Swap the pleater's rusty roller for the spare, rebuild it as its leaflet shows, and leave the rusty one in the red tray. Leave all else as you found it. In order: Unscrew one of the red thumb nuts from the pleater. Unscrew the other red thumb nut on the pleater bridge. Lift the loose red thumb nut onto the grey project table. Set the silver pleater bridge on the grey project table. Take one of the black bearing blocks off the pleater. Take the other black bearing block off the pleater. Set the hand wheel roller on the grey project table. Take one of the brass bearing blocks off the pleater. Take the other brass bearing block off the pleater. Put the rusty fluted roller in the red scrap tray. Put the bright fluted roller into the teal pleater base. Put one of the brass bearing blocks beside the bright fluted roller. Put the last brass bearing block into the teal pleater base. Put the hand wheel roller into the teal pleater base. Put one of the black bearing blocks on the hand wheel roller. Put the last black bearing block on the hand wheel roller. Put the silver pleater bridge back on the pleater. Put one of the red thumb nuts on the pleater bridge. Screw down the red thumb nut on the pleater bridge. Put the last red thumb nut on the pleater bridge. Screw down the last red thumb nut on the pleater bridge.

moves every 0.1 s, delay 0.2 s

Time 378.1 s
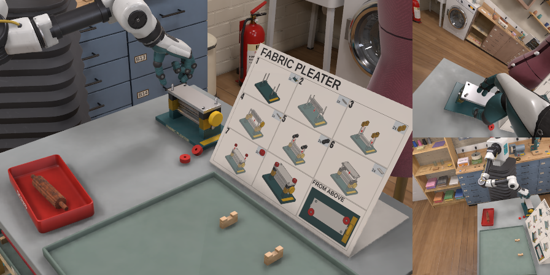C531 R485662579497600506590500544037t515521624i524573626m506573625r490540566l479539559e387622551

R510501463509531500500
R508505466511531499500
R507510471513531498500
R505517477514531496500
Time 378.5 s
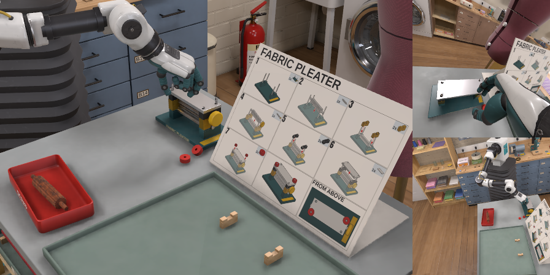C531 R490663561502597523600500495038t515520624i524574626m506573625r490540566l479539559e384613546

R503523483514529494500
R502525485514528492500
R501525487513527491500
R501522490511525492500
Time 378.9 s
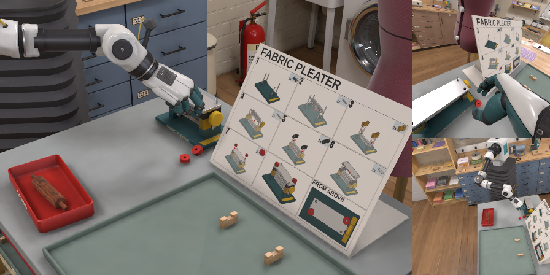C531 R493671552521590539588500452038t515520624i524574626m506573625r490540566l479539559e379620549

R501520492509521492500
R501519495506515493500
R500520497503510496500
R501517499
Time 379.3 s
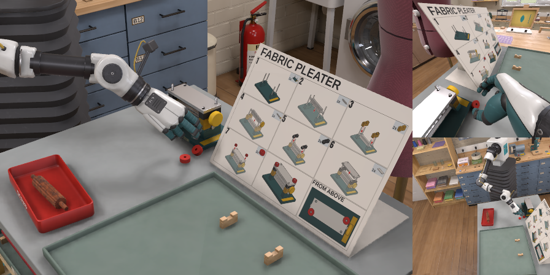C531 R495680547545579541567500426038t515520624i524574626m506573625r490540566l479539559e376632558

R501513501
R500507501
hold
hold
